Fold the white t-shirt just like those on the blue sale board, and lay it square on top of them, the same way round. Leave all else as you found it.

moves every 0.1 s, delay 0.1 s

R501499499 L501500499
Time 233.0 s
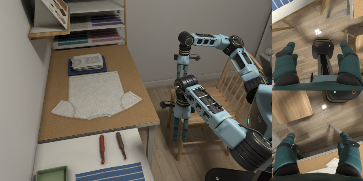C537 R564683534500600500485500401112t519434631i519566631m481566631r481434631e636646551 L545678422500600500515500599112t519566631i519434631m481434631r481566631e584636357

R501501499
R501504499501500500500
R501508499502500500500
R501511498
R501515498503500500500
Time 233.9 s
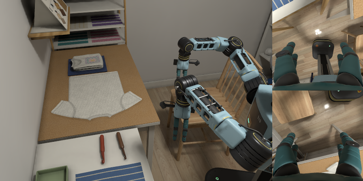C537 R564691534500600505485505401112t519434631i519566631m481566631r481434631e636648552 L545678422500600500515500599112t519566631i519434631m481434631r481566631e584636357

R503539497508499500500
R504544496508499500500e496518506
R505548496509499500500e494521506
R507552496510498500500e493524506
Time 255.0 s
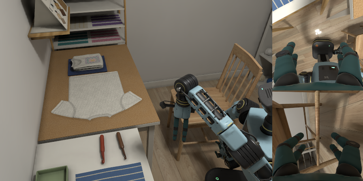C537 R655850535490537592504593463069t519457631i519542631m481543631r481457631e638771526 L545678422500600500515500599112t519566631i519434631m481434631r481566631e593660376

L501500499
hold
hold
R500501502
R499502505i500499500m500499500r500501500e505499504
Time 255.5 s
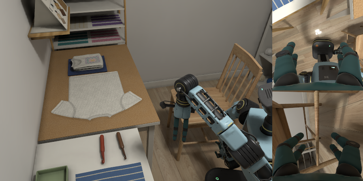C537 R655851534490537592504593463069t519457631i519542631m481543631r481457631e638771526 L545678422500600500515500599112t519566631i519434631m481434631r481566631e593660376

R499504511t500504500i500494500m500494500r500506500
R498505517t500502500i500498500m500498500r500502500
R497507524t500506500i500492500m500492500r500508500e510495511
R496509529500501500500t500500499i500499500m500500499r500500499e513495513
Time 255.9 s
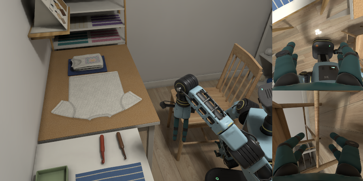C537 R655852538490537592504593463064t519459631i519539631m481540631r481460631e639770527 L545678422500600500515500599112t519566631i519434631m481434631r481566631e593660376

R497511532t500501500i500501500m500501500
R497512533500501500500t500501500i500502500m500501500r500499500
R497512534t500501500i500501500
R497512534e510496508
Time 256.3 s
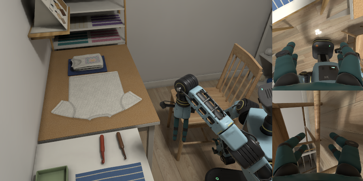C537 R654856548491537593504593463061t519461631i519538631m481539631r481461631e643769531 L545678422500600500515500599112t519566631i519434631m481434631r481566631e593660376

R497511534t500506499i500491499m500491499r500509499
R497512533t500505500i500495500m500495500r500505500
R497512533t500501500i500499500m500499500r500501500
R498512533t500508500i500490499m500489499r500511499
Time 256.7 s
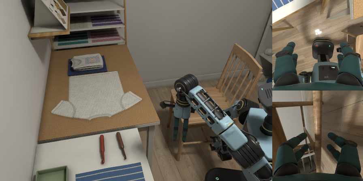C537 R652860558492537593503593463051t519466631i519533631m481534631r481466631e645768533 L545678422500600500515500599112t519566631i519434631m481434631r481566631e593660376

R498511530t500503500i500497500m500497500r500503500
R498510526t500507499i500490498m500490498r500510498
R499507519500501500500t500500501i500501500m500502500r500498500
R499505513t500499501
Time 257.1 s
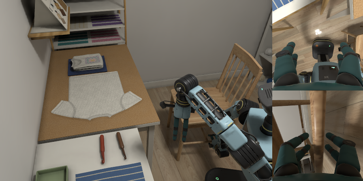C537 R652863568491537593503593463040t519471630i519527630m481527630r481473630e646769532 L545678422500600500515500599112t519566631i519434631m481434631r481566631e593660376

Rr500496501
Rt500499500m500502501
R500500501
hold
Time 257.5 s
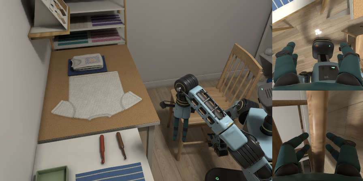C537 R652864570492537593503593463044t519469631i519530631m481531631r481469631e647769531 L545678422500600500515500599112t519566631i519434631m481434631r481566631e593660376

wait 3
R501500502499500500500
R501500504
R500501505
R500501506
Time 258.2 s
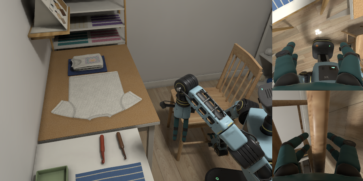C537 R652865571492538592503593462044t519469631i519530631m481531631r481469631e647769532 L545678422500600500515500599112t519566631i519434631m481434631r481566631e593660376

R500502506
R500502506
R500502505
R500501506
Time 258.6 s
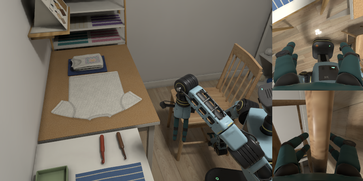C537 R652865573492538592503593462044t519469631i519530631m481531631r481469631e647769532 L545678422500600500515500599112t519566631i519434631m481434631r481566631e593660376

R499500506
R499500507
R499499507
R499499509
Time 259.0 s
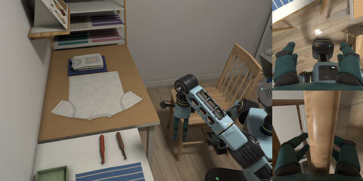C537 R651866575492538592503593462044t519469631i519530631m481531631r481469631e647769531 L545678422500600500515500599112t519566631i519434631m481434631r481566631e593660376

R499499511
R499499513
R499499515
R499499517
R498500519
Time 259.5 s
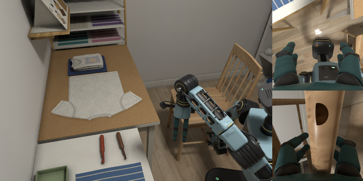C537 R651866575491538592503593463044t519469631i519530631m481531631r481469631e648769531 L545678421500600500515500599112t519566631i519434631m481434631r481566631e593660376

R498500520
R498500521
R498500522
R498500522
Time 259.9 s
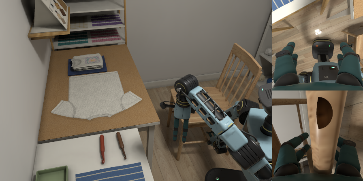C537 R651865577491538592503593462044t519469631i519530631m481531631r481469631e648769532 L545678421500600500515500599112t519566631i519434631m481434631r481566631e593660376

R498501521
R498501520
R497500522
R497501521
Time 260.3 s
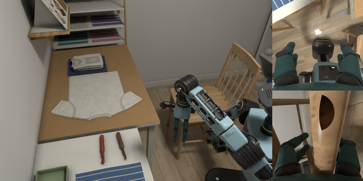C537 R651865579491538592503592462044t519469631i519530631m481531631r481469631e648769533 L545678421500600500515500599112t519566631i519434631m481434631r481566631e593660376

R497502522
R500501500500500500500
R501501500502501500500
Ri500501501
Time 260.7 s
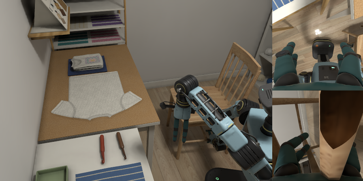C537 R650865581490540591503591460045t519469631i519530631m481531631r481469631e648767534 L545678421500600500515500599112t519566631i519434631m481434631r481566631e593660376

hold
hold
R500502502
R500502502503501500500
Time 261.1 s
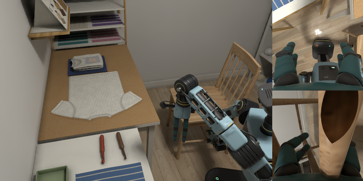C537 R651865580491540591503592460046t519469631i519531632m481531631r481469631e648767535 L545678421500600500515500599112t519566631i519434631m481434631r481566631e593660376

R500501502
R500499502i500500499m500499499
R500498502503501500500
R500496501i500499499
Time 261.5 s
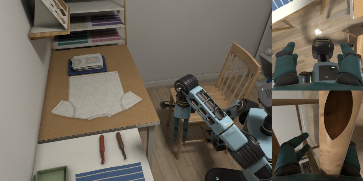C537 R651865580492540591503592460046t519469631i519531631m481530631r481469631e648767535 L545678421500600500515500599112t519566631i519434631m481434631r481566631e593660376

hold
hold
Rm500500501
hold
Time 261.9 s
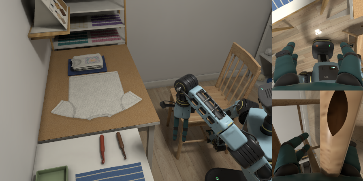C537 R651864581492538592503593462045t519469631i519530631m481530630r481469631e648767534 L545678422500600500515500599112t519566631i519434631m481434631r481566631e593660376

Rm500500501
Ri500500501
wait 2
B501498500
B501496500
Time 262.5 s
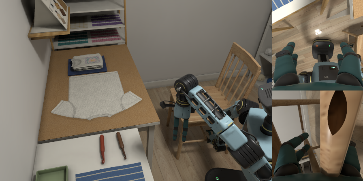C537 R651864581492537593503593463045t519469631i519531631m481531631r481469631e648768534 L545678422500600500515500599112t519566631i519434631m481434631r481566631e593660376

B501495500
R499498504 B502494500
B502493500
Ri500500499m500500499 B502491500
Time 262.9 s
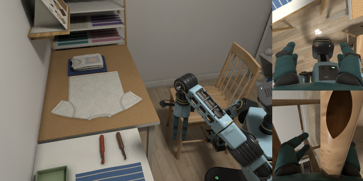C537 R651864581492537592503593463045t519469631i519531632m481530631r481469631e648768535 L545678424500600500515500599112t519566631i519434631m481434631r481566631e593660378

B503490500
B503490500
B503490500
Rm500501500 B503490500
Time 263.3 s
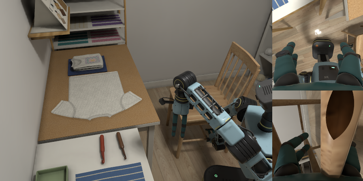C537 R650864584491537592503593463045t519469631i519530631m481530631r481469631e647768539 L544678428500600500515500599112t519566631i519434631m481434631r481566631e592660382

B503490500
B503490500
B503490500
Ri500500501m500501501 B502492500
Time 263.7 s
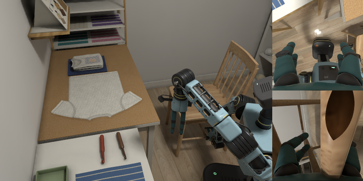C537 R650864588491537592503593463045t519469631i519530631m481530631r481469631e647768544 L544678432500600500515500599112t519566631i519434631m481434631r481566631e592660386

B502493500
B502494500
B501495500
B501497500
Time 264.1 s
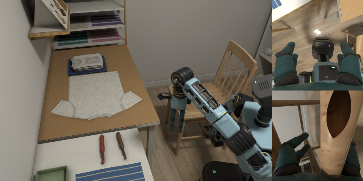C537 R649864592491537592503593463045t519469631i519530631m481531631r481469631e646768547 L543678435500600500515500599112t519566631i519434631m481434631r481566631e591660389

hold
hold
B500498500
B501497500
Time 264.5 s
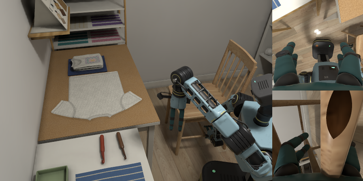C537 R649864593491537592503593463045t519469631i519530632m481531632r481469631e646768548 L543678436500600500515500599112t519566631i519434631m481434631r481566631e591660390

Ri500500499m500500499 B501495500
B502494500
Ri500501499 B502493500
B502492500
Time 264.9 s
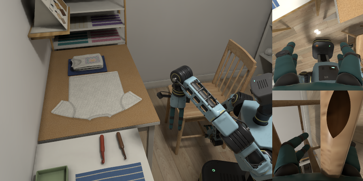C537 R649864595491537592503593463045t519469631i519530631m481531631r481469631e646768550 L543678438500600500515500599112t519566631i519434631m481434631r481566631e591660392

B502491500
B503490500
B503490500
Ri500500501 B503490500
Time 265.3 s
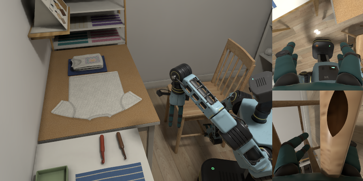C537 R649864598491537592503593463046t519469631i519531631m481531631r481469631e646768553 L542678442500600500515500599112t519566631i519434631m481434631r481566631e591660396

Rm500500501 B503490500
B503490500
B503490500
Ri500499500 B503491500
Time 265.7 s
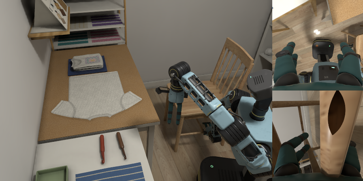C537 R648864603491537592504593463046t519469631i519531631m481531631r481469631e645768558 L542678446500600500515500599112t519566631i519434631m481434631r481566631e590660400

B502492500
B502493500
R499498510 B502494500
B501496500
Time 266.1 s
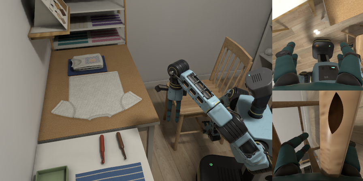C537 R647864606491537592503593463045t519469631i519531631m481530632r481469631e645768561 L541678450500600500515500599112t519566631i519434631m481434631r481566631e590660404

B501497500
Rm500500499
hold
B500499500
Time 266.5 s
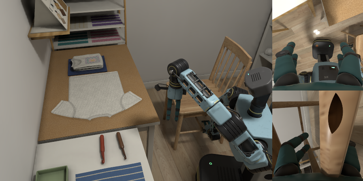C537 R647864608491537592504593463045t519469631i519531631m481530631r481469631e644768563 L541678451500600500515500599112t519566631i519434631m481434631r481566631e589660405

Ri500499499 B500497500
Rm500501500 B501495500
B502494500
B502493500
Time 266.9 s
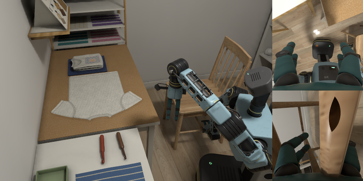C537 R647864609491537592503593463044t519469631i519530631m481530631r481469631e644768564 L541678452500600500515500599112t519566631i519434631m481434631r481566631e589660406

Ri500501500 B502492500
B503491500
B503491500
Ri500501501 B503490500
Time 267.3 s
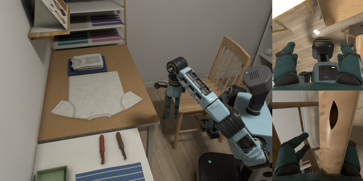C537 R647864613491537592504593463045t519469631i519530630m481530631r481469631e644768568 L541678456500600500515500599112t519566631i519434631m481434631r481566631e589660411

Rm500501501 B503490500
B503489500
B503490500
B503490500
